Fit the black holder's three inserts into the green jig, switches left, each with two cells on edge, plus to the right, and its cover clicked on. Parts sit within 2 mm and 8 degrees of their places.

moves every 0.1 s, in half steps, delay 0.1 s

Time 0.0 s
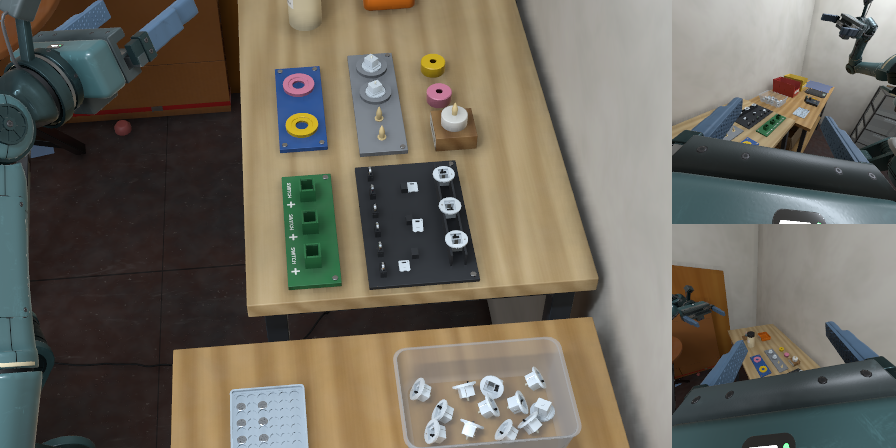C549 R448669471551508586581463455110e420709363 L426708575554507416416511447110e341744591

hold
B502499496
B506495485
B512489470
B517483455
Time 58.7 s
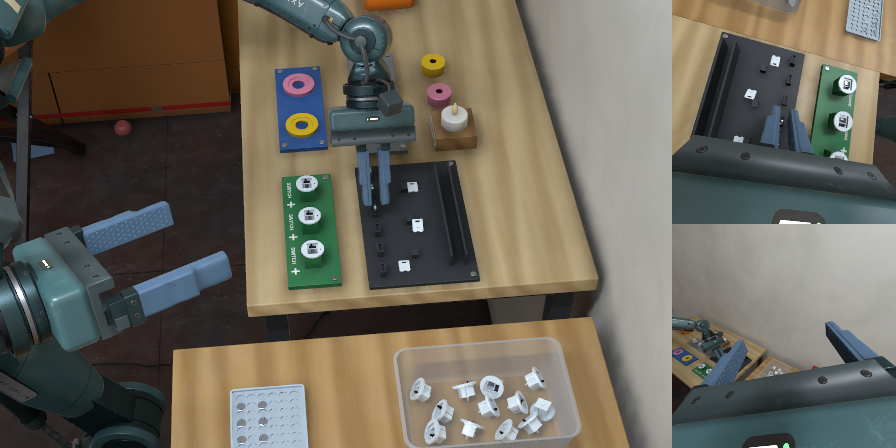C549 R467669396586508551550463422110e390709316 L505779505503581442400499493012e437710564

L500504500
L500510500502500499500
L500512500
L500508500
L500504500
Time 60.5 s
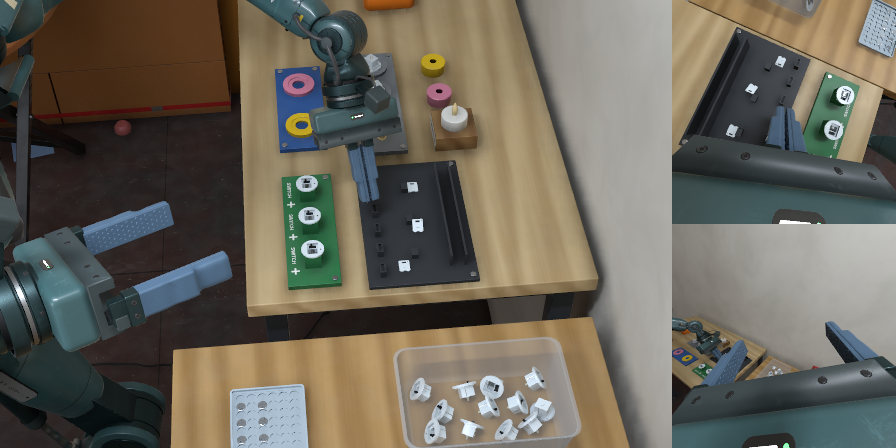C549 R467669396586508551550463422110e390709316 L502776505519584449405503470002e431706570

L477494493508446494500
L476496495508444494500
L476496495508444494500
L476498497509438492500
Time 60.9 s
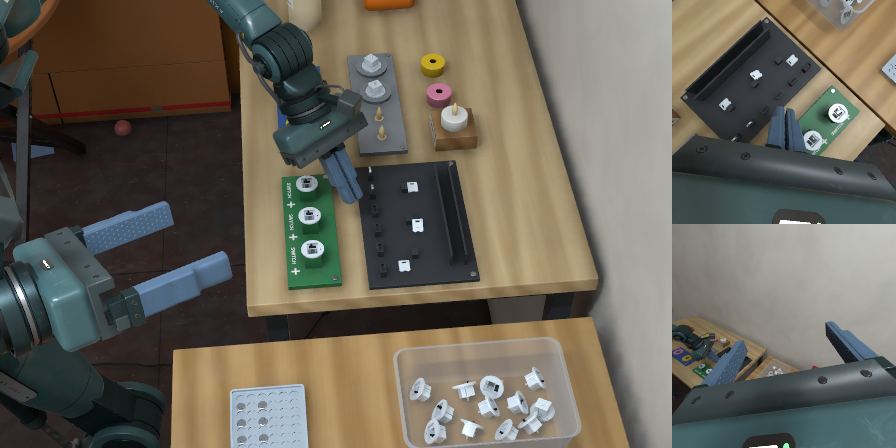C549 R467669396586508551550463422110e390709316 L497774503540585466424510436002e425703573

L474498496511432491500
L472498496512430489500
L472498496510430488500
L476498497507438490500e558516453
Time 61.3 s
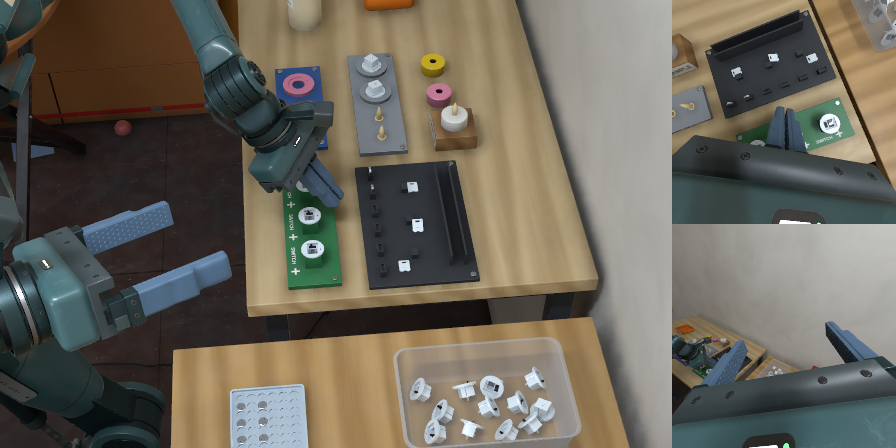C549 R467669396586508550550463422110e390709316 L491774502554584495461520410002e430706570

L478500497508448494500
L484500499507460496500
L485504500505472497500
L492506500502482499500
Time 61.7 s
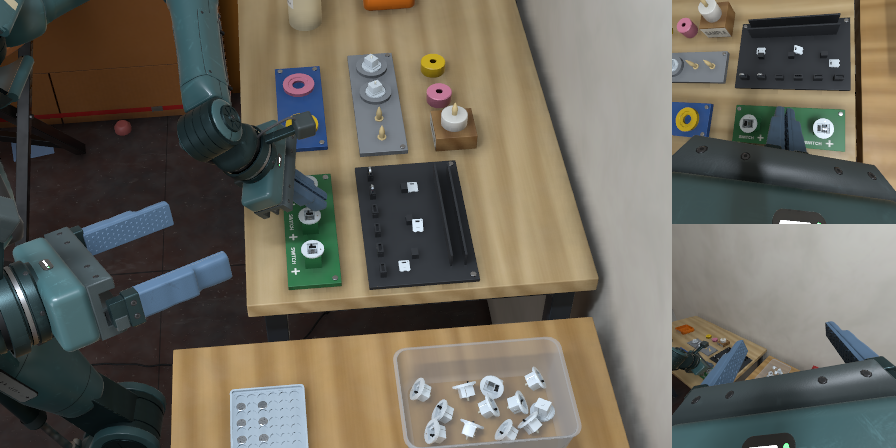C549 R467669396586508550550463422110e390709316 L486774502556580521498527404002e441709561

L496510501501490498500
L498508499500496500500
L500504500500498500500
L500500500
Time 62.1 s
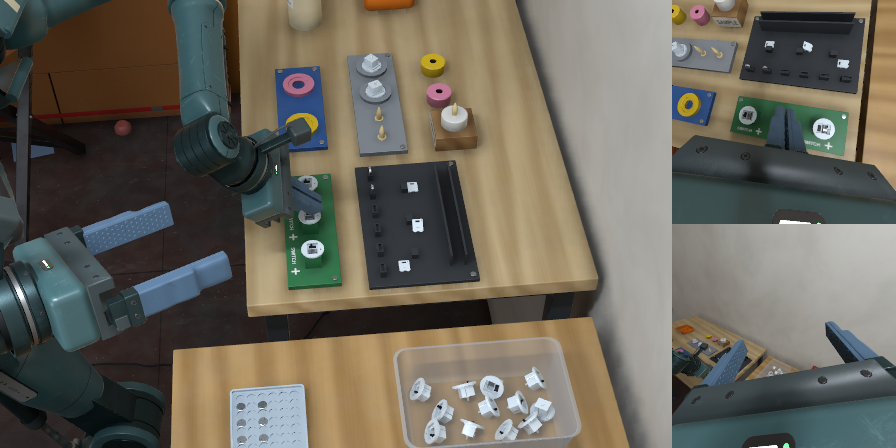C549 R467669396586508551550463422110e390709316 L485775502555579527507528404002e443711558

hold
hold
L500504500
L500510500
L498512499
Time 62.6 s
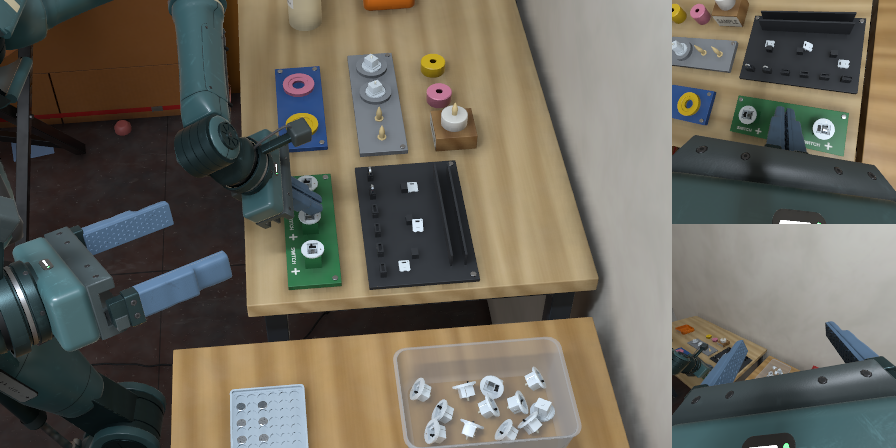C549 R467669396586508551550463422110e390709316 L485775502555579527507528404002e443711558

L498510499
L501506498
L501502496
L501502496496500501500
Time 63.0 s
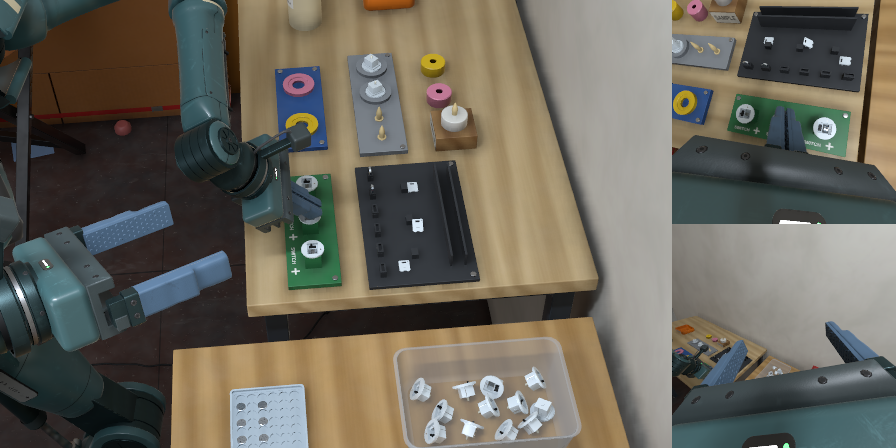C549 R467669396586508551550463422110e390709316 L485777501555579527507528404002e443712558

L501502498487500500500
L499504502468500496500
L500504506451500496500
L498502506461500497500
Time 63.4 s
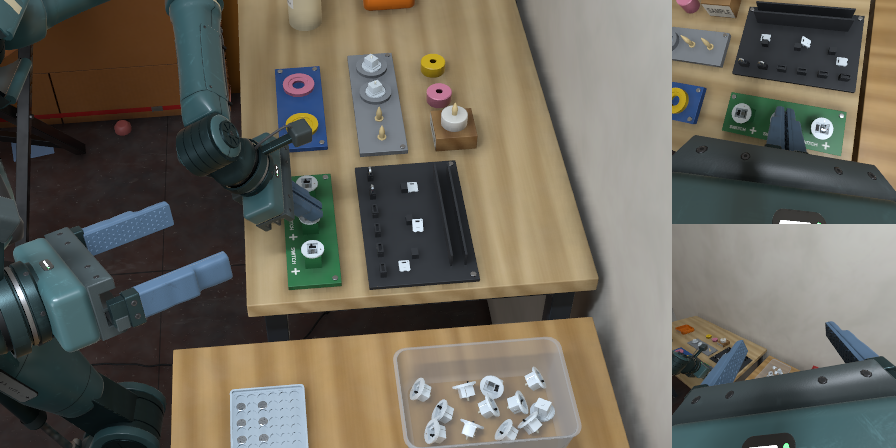C549 R467669396586508551550463422110e390709316 L485778501556582515508513401002e435712565

hold
hold
hold
hold
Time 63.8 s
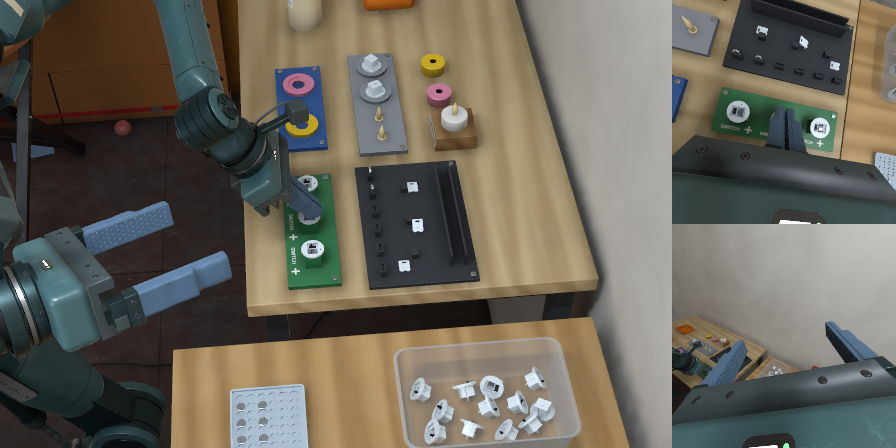C549 R467669396586508551550463422110e390709316 L485778502556582504508500400002e432711568

hold
hold
L501502502
hold
hold
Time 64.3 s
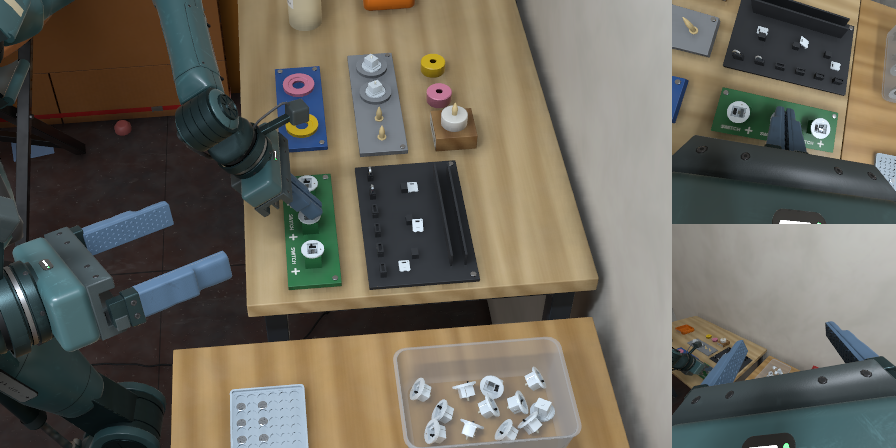C549 R467669396586508551550463422110e390709316 L485778502556582505508500400002e432711568

hold
L500500500500500500514
hold
hold
hold
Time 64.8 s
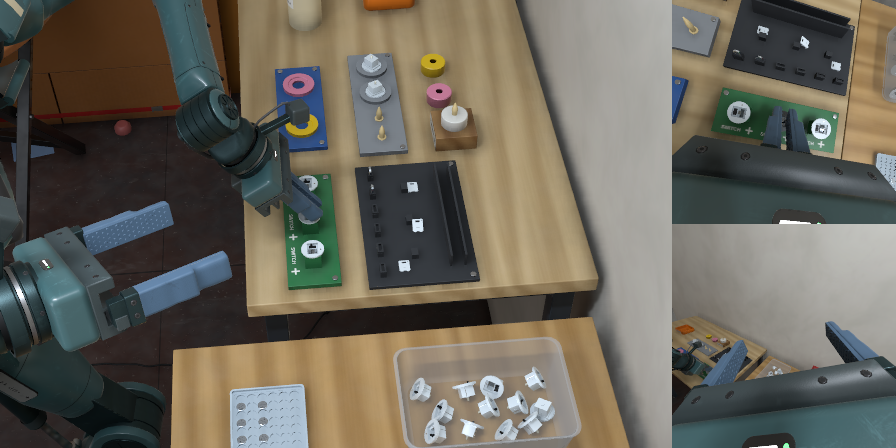C549 R467669396586508551550463422110e390709316 L485778502556582505508500400012e432711568

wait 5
L499500498
hold
hold
hold
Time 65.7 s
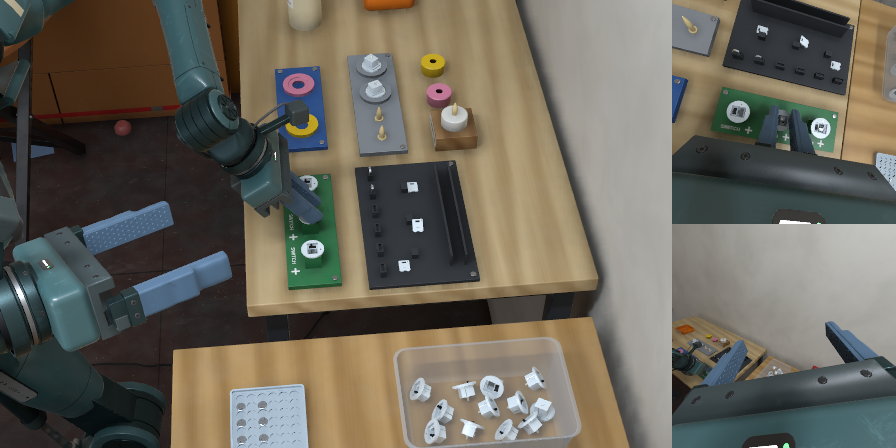C549 R467669396586508551550463422110e390709316 L485778502556582505508500400016e432712568

L500494500
L499490502
L500492508
L497498516
L497502516
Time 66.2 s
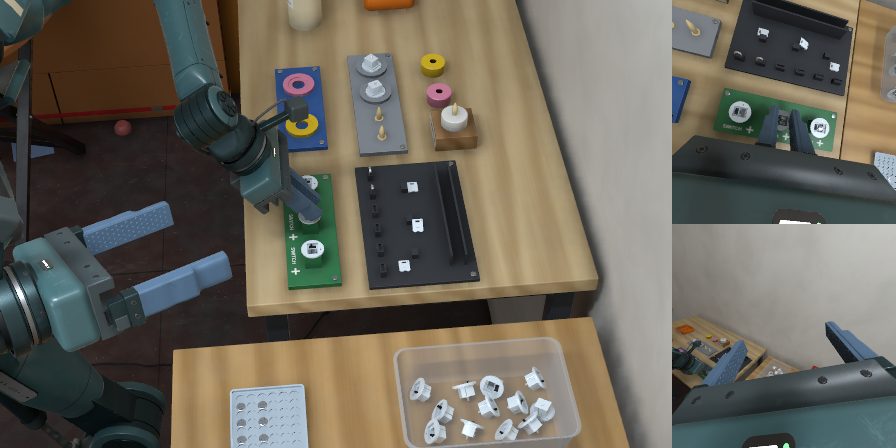C549 R467669396586508551550463422110e390709316 L485777502556583505508500400016e431711569

L498504512
L498508506
L499512502
L500512500
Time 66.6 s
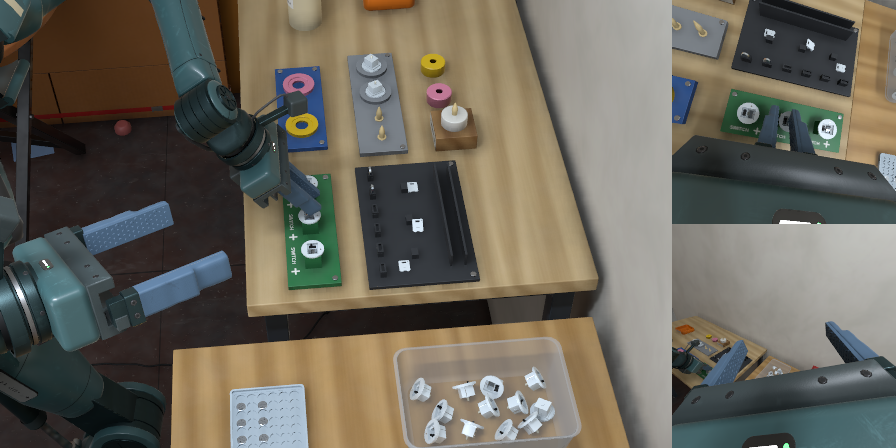C549 R467669396586508551550463422110e390709316 L484778505556582505508500400016e429711570

L500510500
L500506500e502498499
Le502496501
L500504500500500500500
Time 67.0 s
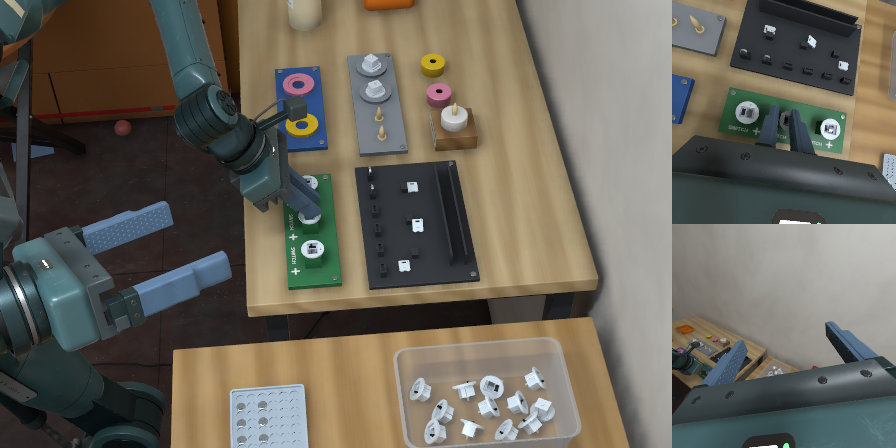C549 R467669396586508551550463422110e390709316 L484779505557582505508500400016e429711570

hold
hold
L503490503500510500496
L511476505500522500500
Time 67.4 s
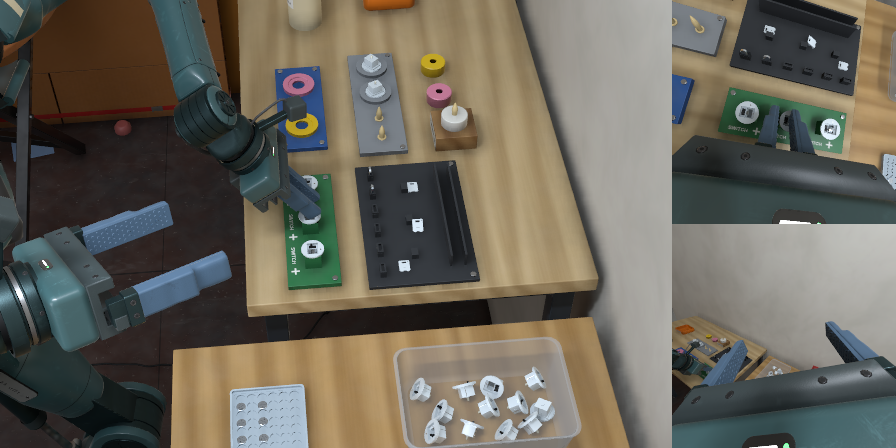C549 R467669396586508550550463422110e390709316 L484779505557582504507500400015e429711570

L522476509499544502500
L530486511499562502500
L533494514500570500500e459472523
L529496513500568500500e475476513
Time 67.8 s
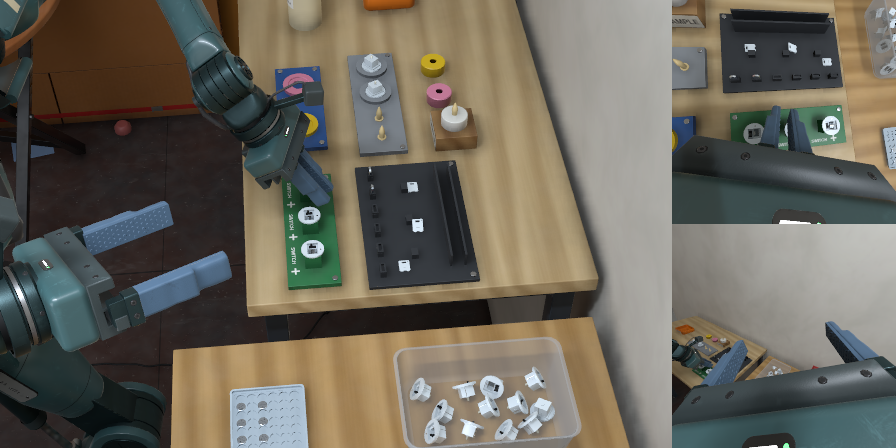C549 R467669396586508551550463422110e390709316 L489776507554583484473499404012e422707575

L528496511500562500500e489480507
L526498510501558498500
L526500512501556498500
L522502511500556500500
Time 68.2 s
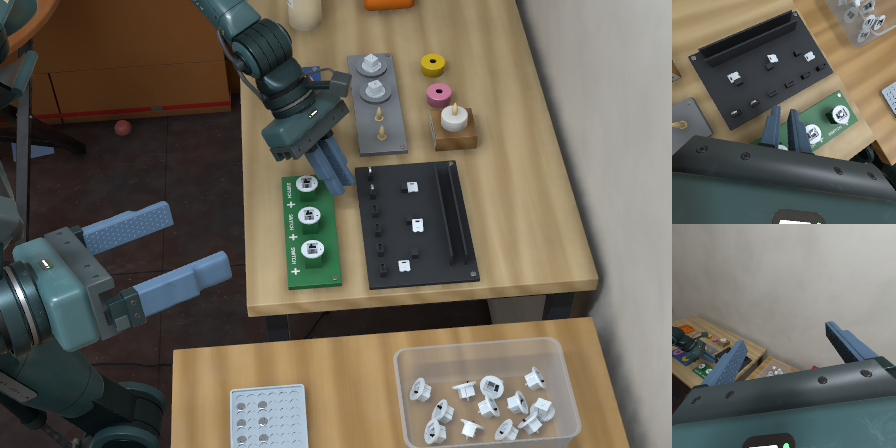C549 R467669396586508551550463422110e390709316 L495775509543582463435500424012e419703576

L524500510500558500500
L522502509500558500500e526524485
L522504511500560500500
L521508513500562500500
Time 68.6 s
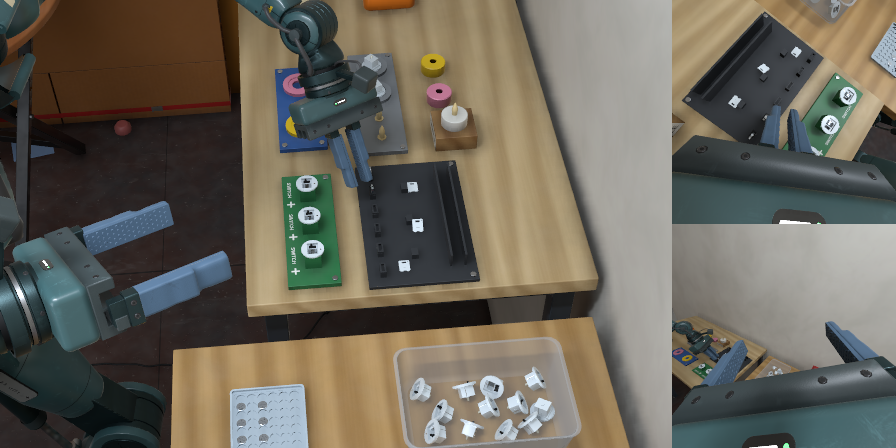C549 R467669396586508551550463422110e390709316 L500775512525582449410499455012e423704574

L522506509498554499500
L515508507498540499500
L509510505500524500500
L505514504501514498500
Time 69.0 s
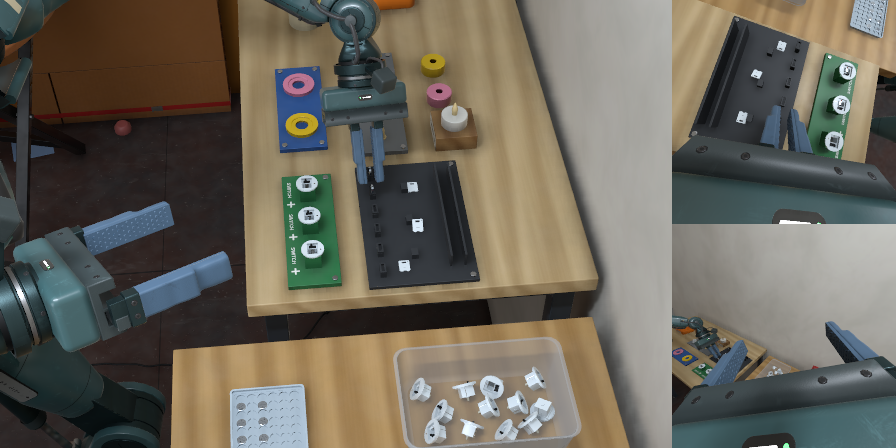C549 R467669396586508550550463422110e390709316 L504777514506582442401499488012e432709568

hold
L500506500500502500500
hold
hold
